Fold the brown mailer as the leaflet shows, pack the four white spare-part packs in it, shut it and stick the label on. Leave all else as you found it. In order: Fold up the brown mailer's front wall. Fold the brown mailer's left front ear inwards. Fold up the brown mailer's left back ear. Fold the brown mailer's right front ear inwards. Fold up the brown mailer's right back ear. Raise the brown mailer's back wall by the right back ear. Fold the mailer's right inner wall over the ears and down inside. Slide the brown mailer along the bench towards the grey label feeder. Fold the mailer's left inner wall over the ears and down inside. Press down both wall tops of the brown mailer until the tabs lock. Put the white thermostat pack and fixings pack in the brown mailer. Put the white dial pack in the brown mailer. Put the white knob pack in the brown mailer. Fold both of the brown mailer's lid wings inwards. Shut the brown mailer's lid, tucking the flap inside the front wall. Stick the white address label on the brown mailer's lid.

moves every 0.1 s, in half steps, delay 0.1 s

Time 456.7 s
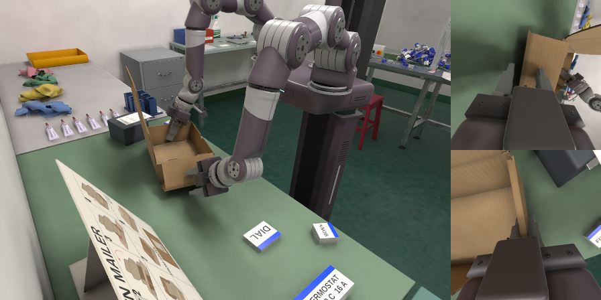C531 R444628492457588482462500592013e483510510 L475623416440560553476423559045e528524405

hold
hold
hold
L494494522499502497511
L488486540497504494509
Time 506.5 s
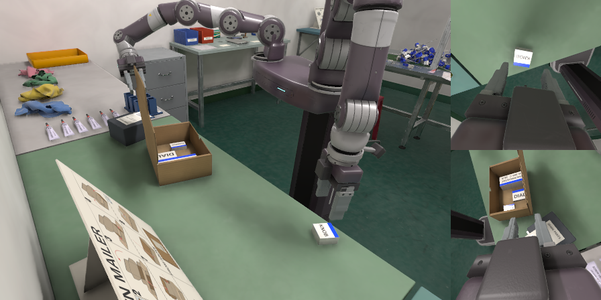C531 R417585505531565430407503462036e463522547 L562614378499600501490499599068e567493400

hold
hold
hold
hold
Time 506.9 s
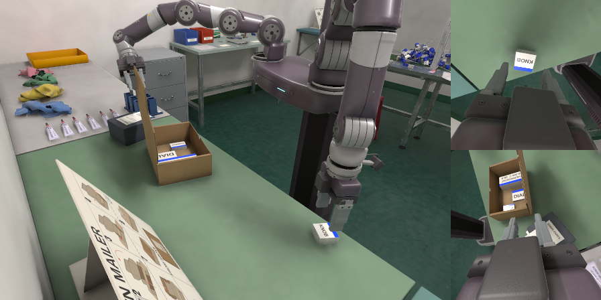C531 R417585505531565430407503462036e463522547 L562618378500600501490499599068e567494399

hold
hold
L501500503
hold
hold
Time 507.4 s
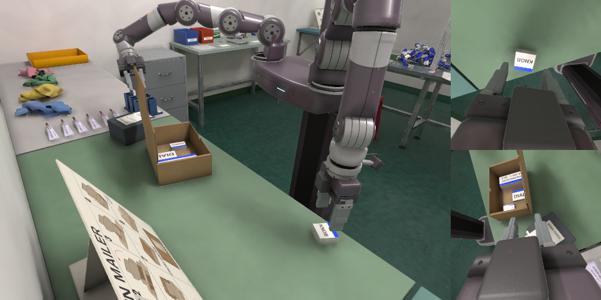C531 R417585505531565430407503462036e463522547 L562618378500600500490500599068e567494399

hold
L501528498500500500497
L502556497498500499500
L501566498498500499497
L501558498
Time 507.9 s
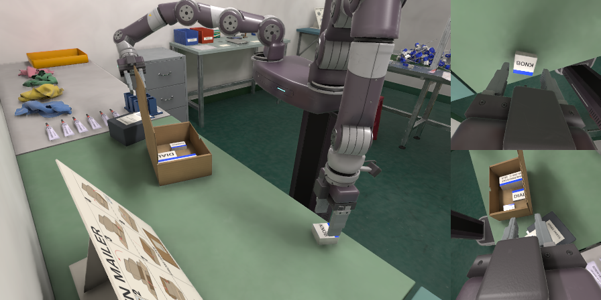C531 R417585505531565430407503462036e463522547 L562626377500600500490500599062e566503395

L502536501499500502497
L501512503
L501500503498500499497
L502500501
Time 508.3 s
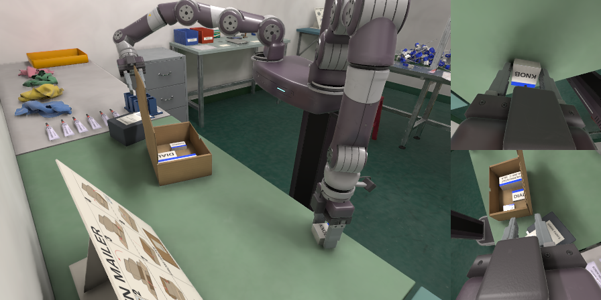C531 R417585505531565430407503462036e463522547 L562633377500600500490500599059e566507393

L502500501500500500497
hold
L502498501500500500497
hold
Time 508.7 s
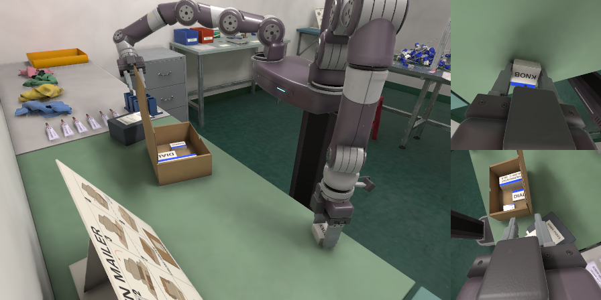C531 R417585505531565430407503462036e463522547 L562633377500600500490500599050e565508393

L501498503499500502497
hold
L502498501500500500497
hold
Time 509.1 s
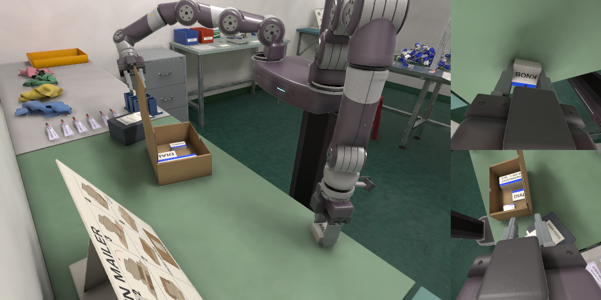C531 R417585505531565430407503462036e463522547 L562633377500600500490500599048e566508393

hold
L502462501500498500500
L502424501500496500500
L501400503500494500500
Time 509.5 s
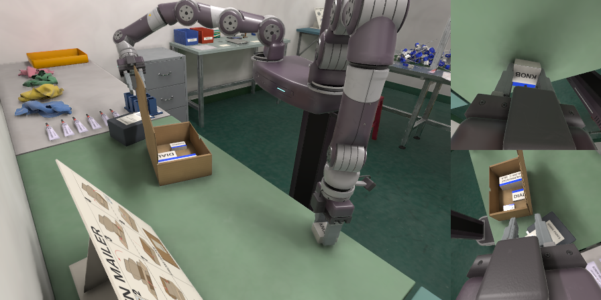C531 R417585505531565430407503462036e463522547 L562628377500600500489500599046e566501396

L496396507500494500500
L476410525500494500500
L453432545500494500500
L436460562502494501500
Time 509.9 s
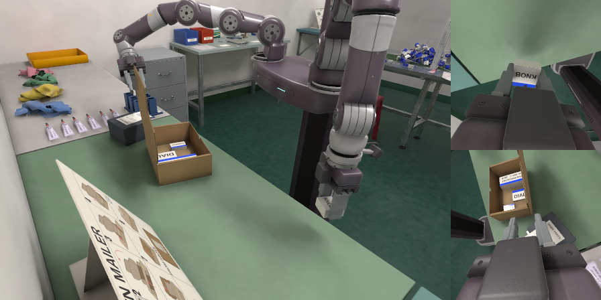C531 R417585505531565430407503462036e463522547 L559608381500600499484501599046e564485407

L425486572502494501500
L421498576502494501500
L421498579502494501500
L421498579502494501500
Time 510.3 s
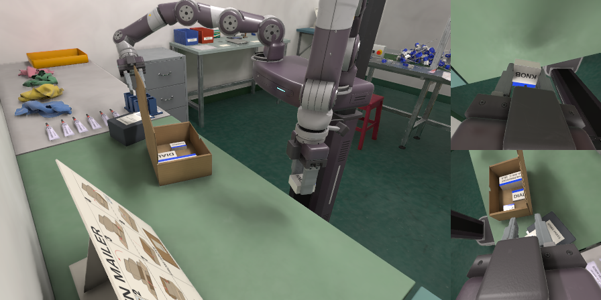C531 R417585505531565430407503462036e463522547 L542605395500600499480501598046e552482417

L421498576502494501500
L421498579502496501500
L420500578502496501500
L420500578501494503500
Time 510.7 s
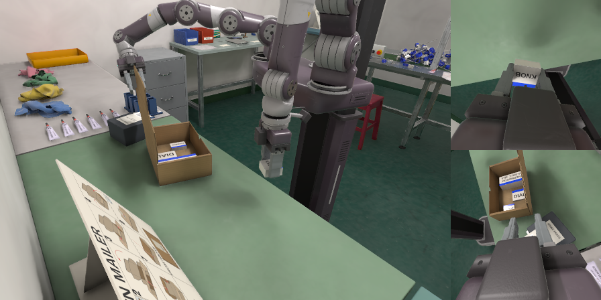C531 R417585505531565430407503462036e463522547 L525605412501600499476501597046e539481428

L420498578501494503500
L421498579502494501500
L420498578502494501500
L421498576502494501500
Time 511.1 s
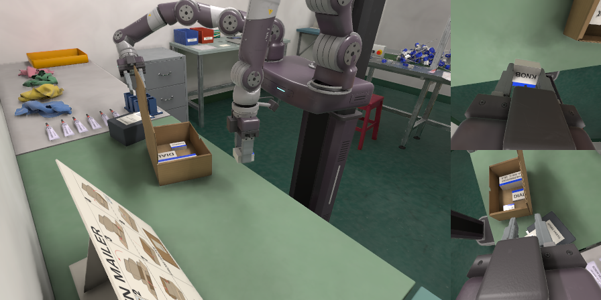C531 R417585505531565430407503462036e463522547 L508605428501600499472501596046e529483441

L420500578
L420500578502496504500
L420498578502494504500
L420498578502494501500
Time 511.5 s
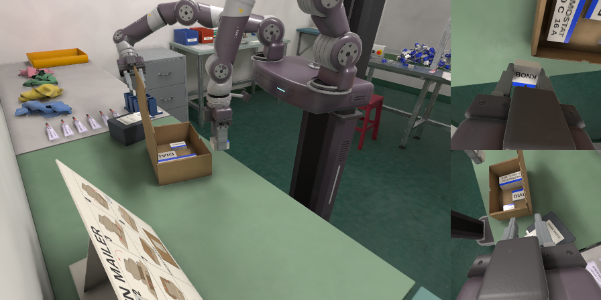C531 R417585505531565430407503462036e463522547 L491605444500600499468501595046e521486452

L420498578502494501500
L421500576502494501500
L424502574
L437516560501496503500
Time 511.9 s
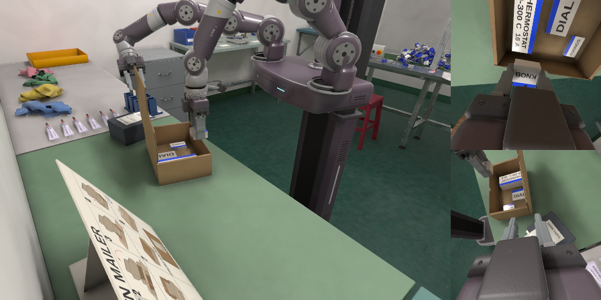C531 R417585505531565430407503462036e463522547 L473605461501600499464501593046e514493463

L457528542
L478522522
L493508508
hold
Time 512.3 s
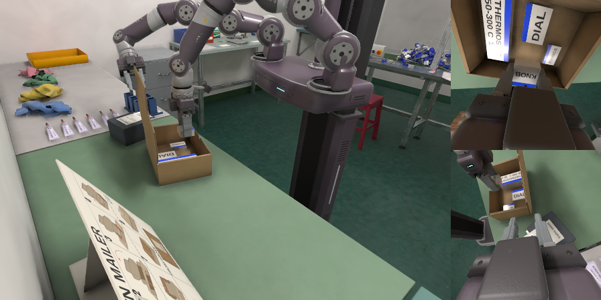C531 R417585505531564430407503462036e463522547 L465610468501600499462501593046e510499466

L503498499502500501500
hold
hold
hold
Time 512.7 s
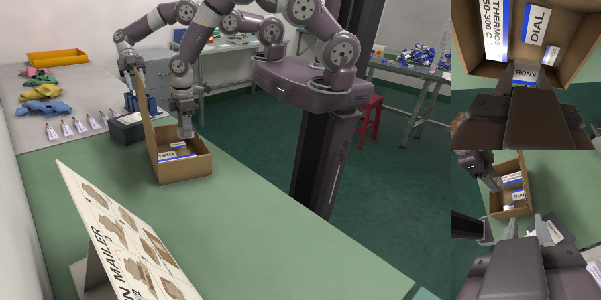C531 R417585505531564430407503462036e463522547 L465610468500600500462500593046e510499466

hold
hold
L504498498
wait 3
L506534501
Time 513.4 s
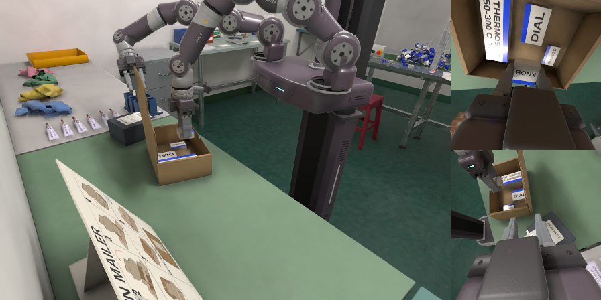C531 R417585505531564430407503462036e463522547 L465610468500600500462500593046e510499466

L508572502500498500500
L507586500
L503578499
L503562499
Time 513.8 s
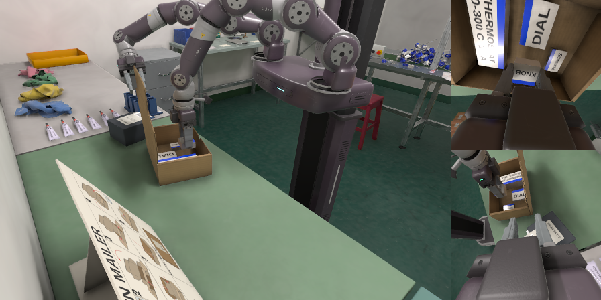C531 R417585505531564430407503462036e463522547 L466624468501600500462501592046e505511466

L504544500
L503522499
L505510499
hold
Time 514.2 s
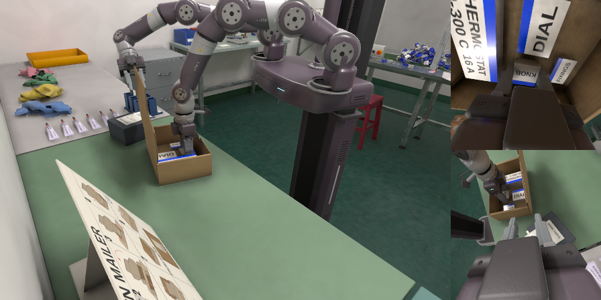C531 R417585505531564430407503462036e463522547 L465631469500600500462500592047e503515466

hold
L505510499500500500510
hold
hold
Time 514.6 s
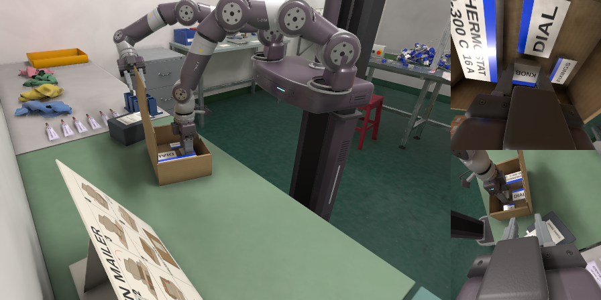C531 R417585505531564430407503462036e463522547 L466632468500600500462500592056e503516466

hold
hold
hold
Re499506497 Le491498499
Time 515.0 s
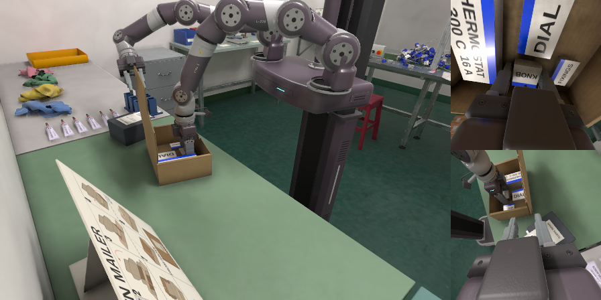C531 R417585505531564430407503462036e463522547 L466632469500600500462500592056e503516466

L501496498
L503470499501500510500
L503432499501500522500
L503406499502500529500
